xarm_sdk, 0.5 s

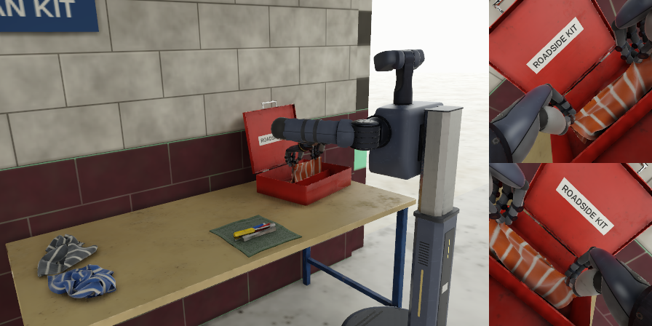R 631 -161 157, 25 7 -97, 93 26 26, 0, tips 15 46 122, 19 59 126, 4 55 124, -13 50 121, -28 52 109. L 615 20 160, 26 -3 -97, -96 11 -26, 0, tips 12 -45 122, 17 -56 126, 3 -56 126, -12 -49 122, -27 -50 109. Base. Camera -755 1467 697, 75 -61 -25, -64 -77 -4
right.set_servo_cartesian([630.7, -160.9, 157.3, 165.0, 0.0, 105.3])
right.set_gripper_position(0)
right.move_thumb(14.9, 45.8, 122.3)
right.move_index(19.2, 59.3, 126.3)
right.move_middle(4.4, 55.0, 124.4)
right.move_ring(-12.6, 50.1, 121.4)
right.move_little(-27.7, 52.2, 109.4)
left.set_servo_cartesian([615.0, 20.4, 159.6, -164.9, -0.1, -96.7])
left.set_gripper_position(0)
left.move_thumb(11.8, -45.2, 121.7)
left.move_index(17.1, -56.1, 125.7)
left.move_middle(3.1, -56.3, 125.8)
left.move_ring(-12.4, -48.8, 121.5)
left.move_little(-27.3, -50.5, 108.8)
base.move(0.0, 0.0, 0.0)

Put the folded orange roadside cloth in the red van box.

right.set_servo_cartesian([623.8, -161.5, 151.0, 165.6, 0.2, 105.3])
right.move_thumb(18.4, 69.5, 110.2)
right.move_index(19.8, 39.5, 118.3)
right.move_middle(4.8, 48.0, 121.1)
right.move_ring(-12.6, 50.5, 121.4)
right.move_little(-27.6, 52.2, 109.4)
left.set_servo_cartesian([607.9, 20.2, 152.8, -165.5, -0.1, -96.6])
left.move_thumb(18.7, -68.4, 109.6)
left.move_index(19.4, -37.7, 118.0)
left.move_middle(4.5, -47.2, 121.5)
left.move_ring(-12.4, -49.2, 121.5)
left.move_little(-27.2, -50.4, 108.8)
